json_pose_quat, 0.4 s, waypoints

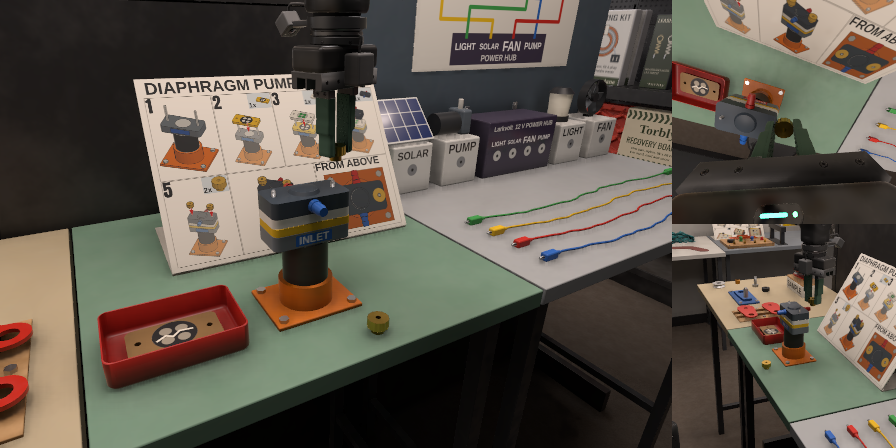R 346 511 201, 0 0 -100, 94 -34 0, 25. Camera -204 329 340, 87 29 -40, 32 -95 1
{"arm": {"position": [0.346, 0.511, 0.201], "rotation": [0.002, 0.819, 0.573, 0.001], "gripper": 0.025}}

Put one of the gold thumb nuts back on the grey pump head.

{"arm": {"position": [0.311, 0.502, 0.193], "rotation": [-0.002, 0.817, 0.577, -0.001], "gripper": 0.000}}
